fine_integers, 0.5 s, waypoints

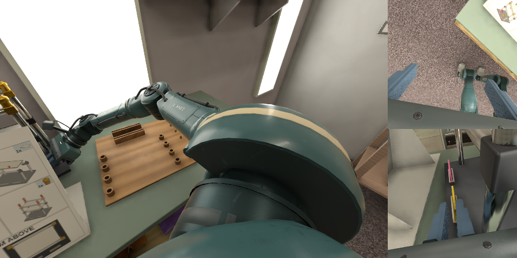R 648 -132 53, 31 86 -41, 95 -32 4, 13. L 415 339 190, 0 0 -100, 0 -100 0, 110. Base. Head -64 38. Camera 67 -77 463, 34 -71 -62, -90 -44 0
64821,-13204,5267,-17937,-13137,-11972,1284,41502,33924,19039,31412,8,-8,11000,0,0,0,-11173,6690

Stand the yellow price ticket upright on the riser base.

61470,-21429,11784,-17690,-12457,-12705,1284,41500,33921,19044,31413,7,-6,11000,5,6,0,-11170,6691
